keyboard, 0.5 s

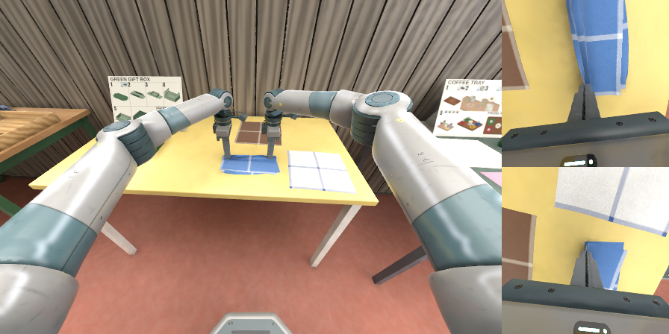R 90 484 626, 0 100 0, -2 0 -100, 2. L -110 484 630, 0 100 0, -2 0 -100, 2. Base. Head 0 41. Camera 511, 0 66 75, 100 0 0

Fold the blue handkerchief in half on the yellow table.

R> d1 f5 w15 x1 L> f6 w14 x1
